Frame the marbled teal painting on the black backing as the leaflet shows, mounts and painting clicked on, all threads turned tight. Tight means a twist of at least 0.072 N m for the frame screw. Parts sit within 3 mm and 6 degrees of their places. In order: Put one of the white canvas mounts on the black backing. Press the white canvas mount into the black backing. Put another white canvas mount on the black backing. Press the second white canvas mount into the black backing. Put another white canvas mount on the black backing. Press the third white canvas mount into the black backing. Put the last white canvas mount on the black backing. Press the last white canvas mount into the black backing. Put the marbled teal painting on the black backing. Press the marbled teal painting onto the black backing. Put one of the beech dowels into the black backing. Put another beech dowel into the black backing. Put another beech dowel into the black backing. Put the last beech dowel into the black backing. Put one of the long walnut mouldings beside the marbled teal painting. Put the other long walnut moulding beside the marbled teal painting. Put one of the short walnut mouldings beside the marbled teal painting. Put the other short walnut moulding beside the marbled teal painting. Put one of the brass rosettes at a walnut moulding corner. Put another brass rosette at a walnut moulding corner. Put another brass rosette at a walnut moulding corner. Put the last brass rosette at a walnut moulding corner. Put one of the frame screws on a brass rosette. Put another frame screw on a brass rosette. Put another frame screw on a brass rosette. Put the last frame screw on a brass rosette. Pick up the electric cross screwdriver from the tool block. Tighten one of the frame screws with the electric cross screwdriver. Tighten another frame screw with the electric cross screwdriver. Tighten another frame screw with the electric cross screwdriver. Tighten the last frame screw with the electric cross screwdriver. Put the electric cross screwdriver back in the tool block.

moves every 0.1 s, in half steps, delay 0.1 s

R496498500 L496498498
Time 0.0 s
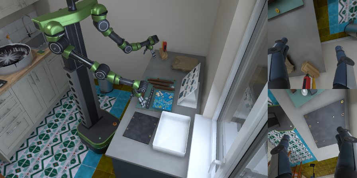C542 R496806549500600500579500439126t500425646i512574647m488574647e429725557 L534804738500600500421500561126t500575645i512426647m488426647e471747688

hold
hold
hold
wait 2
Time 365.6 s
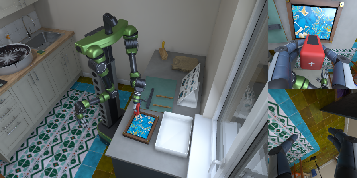C542 R369858528518594471576468443084t500449646i512550647m488550647e434813593 L496797524499600500459500409035t500526644i512473646m488473647e494795607

hold
L518498484500496500500
L537500464500492500500
L562500439500488500500
L577500421500488500500
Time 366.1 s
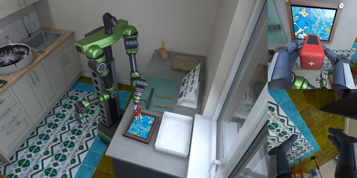C542 R369858528518594471576468443084t500449646i512550647m488550647e434813593 L499798520499600500461500408035t500526644i512473646m488473647e496792604

L589498414
L597496415
L599494416
L598492414498498499500
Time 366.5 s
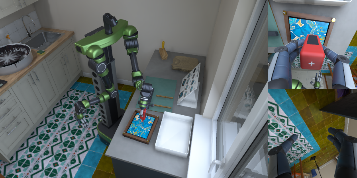C542 R369858528518594471576468443084t500449646i512550647m488550647e434813593 L511798508499600501465501406035t500526644i512473646m488473647e500785598

L579490402498492499500
L556488391498484499500
L518488387496476498500
L482490392496470498500
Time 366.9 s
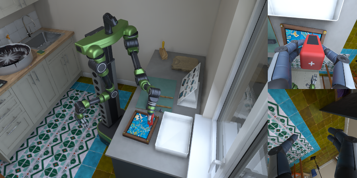C542 R369858528518594471576468443084t500449646i512550647m488550647e434813593 L525798491499600502470501405035t500526644i512473646m488473647e508765585

L453492416496470498500
L442496444496476498500
L454498472496484498500
hold
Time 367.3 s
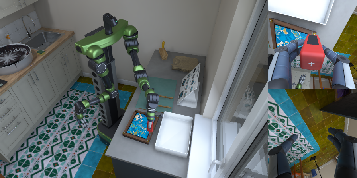C542 R369858528518594471576468443084t500449646i512550647m488550647e434813593 L520797478499600501483501401035t500526644i512473646m488473647e505754579

hold
hold
hold
L496494503
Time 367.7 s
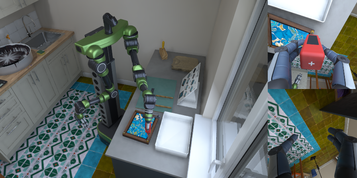C542 R369858528518594471576468443084t500449646i512550647m488550647e434813593 L517798477500600500487500401035t500526644i512473646m488473647e502754578

hold
hold
L497494505
L499492506
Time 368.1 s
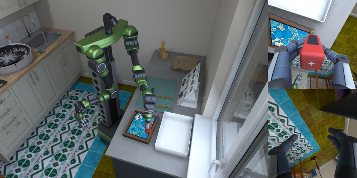C542 R369858528518594471576468443084t500449646i512550647m488550647e434813593 L517797476500600500487500401035t500526644i512473646m488473647e502754578

hold
hold
hold
L499512502504500502500
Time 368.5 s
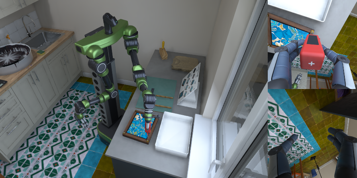C542 R369858528518594471576468443084t500449646i512550647m488550647e434813593 L517797477500600500487500401035t500526644i512473646m488473647e502754579

L499526502
L499534502503500504500
L501530503
L500522504
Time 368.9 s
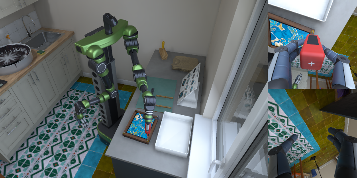C542 R369858528518594471576468443084t500449646i512550647m488550647e434813593 L517801476499600501487501401035t500526644i512473646m488473647e502752578

L500516504500500500500
L498514504
L498516504
L498516504
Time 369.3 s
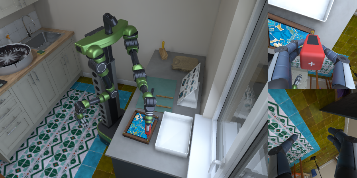C542 R369858528518594471576468443084t500449646i512550647m488550647e434813593 L517803476498600501487501401035t500526644i512473646m488473647e503752578

hold
hold
hold
hold
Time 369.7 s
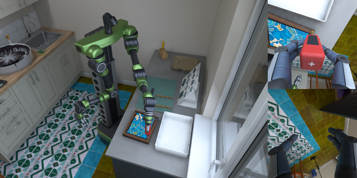C542 R369858528518594471576468443084t500449646i512550647m488550647e434813593 L517803476499600501487501401035t500526644i512473646m488473646e503751578

L499516506
hold
hold
hold
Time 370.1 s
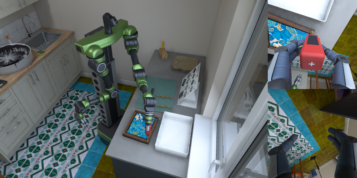C542 R369858528518594471576468443084t500449646i512550647m488550647e434813593 L517804476499600501487501401035t500526644i512473646m488473646e503751578

L497516505
hold
L497516505
hold
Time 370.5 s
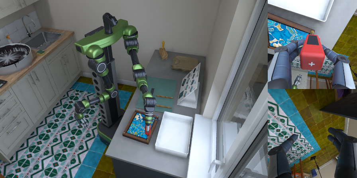C542 R369858528518594471576468443084t500449646i512550647m488550647e434813593 L517804476499600501487501401035t500526644i512473646m488473646e503751578

L499516506
hold
L499516506
Lt500471488m500527490
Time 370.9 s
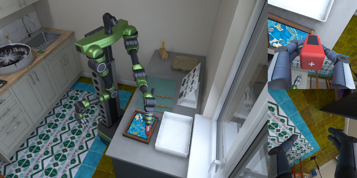C542 R369858528518594471576468443084t500449646i512550647m488550647e434813593 L517804476499600501487501401035t500526644i512473646m488473646e503751578

hold
L499516506
hold
hold
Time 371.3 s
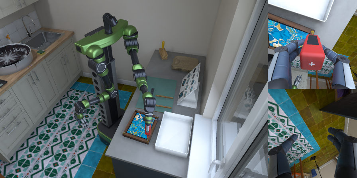C542 R369858528518594471576468443084t500449646i512550647m488550647e434813593 L517804476499600501487501401035t500526644i512473646m488473646e503751578

L499516506
hold
hold
L497516505
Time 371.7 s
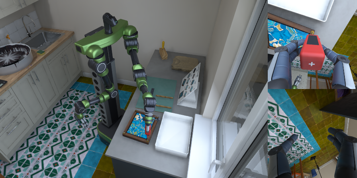C542 R369858528518594471576468443084t500449646i512550647m488550647e434813593 L517804476499600501487501401035t500526644i512473646m488473646e503751578

hold
hold
L500516504
hold
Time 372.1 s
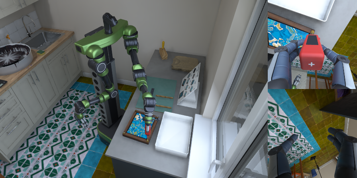C542 R369858528518594471576468443084t500449646i512550647m488550647e434813593 L517804476498600501488501401035t500526644i512473646m488474646e503751578

hold
hold
L500508504502498501500
L499500506502490501500
L499496506500486500500
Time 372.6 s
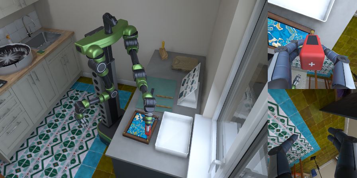C542 R369858528518594471576468443084t500449646i512550647m488550647e434813593 L517804476498600501489501401035t500526644i512473646m488474646e503751578

L501492507500486500500
L512476517500490500500
L528456531500490500500
L556444555500490500500
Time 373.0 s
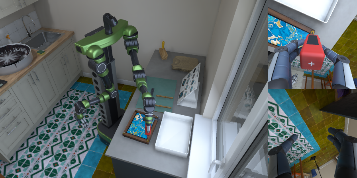C542 R369858528518594471576468443084t500449646i512550647m488550647e434813593 L518803477498600502497502400035t500526644i512473646m488473646e502755579

L580444580500488500500
L598450597500486500500
L606450603500484500500
L607450606500484500500
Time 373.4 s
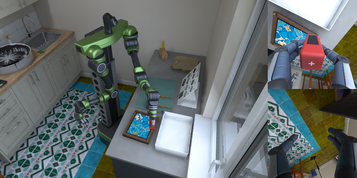C542 R369858528518594471576468443084t500449646i512550647m488550647e434813593 L530795488498600501504501400035t500526644i512473646m488473646e508766586

L606448608500484500500
L606448608501484498500
L605448609503484499500
L605448609503486499500
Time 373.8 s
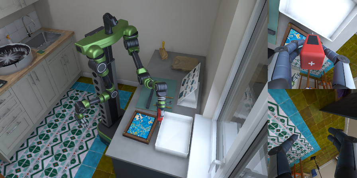C542 R369858528518594471576468443084t500449646i512550647m488550647e434813593 L546788504498600500512500401035t500526644i512473646m488473646e516772593

L605448609502486501500
L605448611500484500500
L602448612500484500500
L599448613500484500500
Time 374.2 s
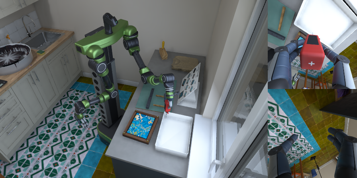C542 R369858528518594471576468443084t500449646i512550647m488550647e434813593 L563780520498600501520501402035t500526644i512473646m488473646e525774599

L599448613502484501500
L598450615502482501500
L596450616503482499500
L594452619501480498500
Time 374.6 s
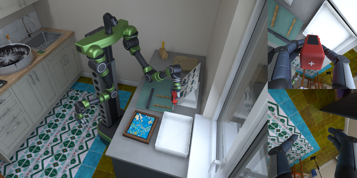C542 R369858528518594471576468443084t500449646i512550647m488550647e434813593 L578773537498600500529501404035t500526644i512473646m488473646e535774605

L591454620501480498500
L591456622500478500500
L588458623500478500500
L587460625500476500500
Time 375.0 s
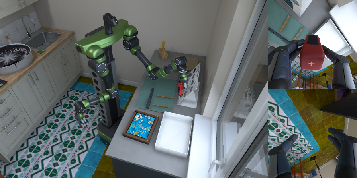C542 R369858528518594471576468443084t500449646i512550647m488550647e434813593 L593766556498600500540501408035t500526644i512473646m488473646e544772613

L586460627500474500500
L583462630501474498500
L580466631501472498500
L577468633501472498500
